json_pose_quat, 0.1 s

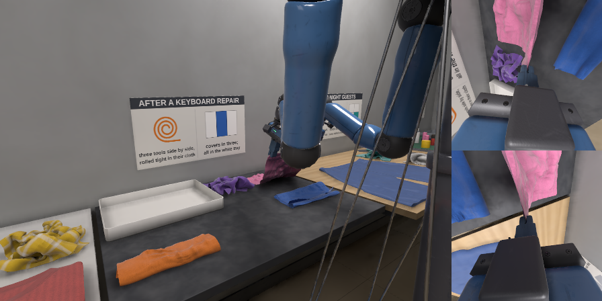R 502 -255 159, 38 0 -92, 92 -1 38, 2. L 490 -49 175, 39 0 -92, -92 -1 -39, 2. Base. Camera -250 604 388, 85 -49 -20, -51 -86 -4
{"right": {"position": [0.502, -0.255, 0.159], "rotation": [0.136, 0.695, 0.692, 0.139], "gripper": 0.002}, "left": {"position": [0.490, -0.049, 0.175], "rotation": [0.138, -0.696, 0.691, -0.139], "gripper": 0.002}, "base": [0.000, 0.000, 0.000]}

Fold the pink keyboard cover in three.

{"right": {"position": [0.482, -0.258, 0.134], "rotation": [0.115, 0.702, 0.694, 0.111], "gripper": 0.003}, "left": {"position": [0.468, -0.047, 0.149], "rotation": [0.115, -0.703, 0.693, -0.108], "gripper": 0.003}}
